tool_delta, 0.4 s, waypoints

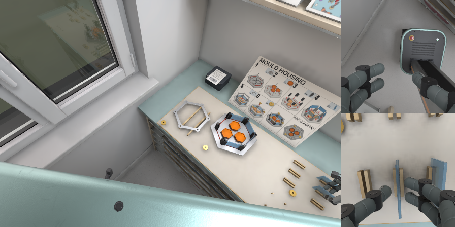R 677 773 67, 0 100 0, 70 1 71, 18, tips 0 -18 145, 12 17 146, -12 17 146. L -227 719 48, 0 100 0, 99 0 -15, 38, tips 0 28 146, 12 -27 147, -12 -27 147. Base. Camera 826, 0 86 52, 100 0 0

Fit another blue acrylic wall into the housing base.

R500500501500500500494t500503500i500497500m500496500 L500500500t500500500i500500500m500500500 B500500500
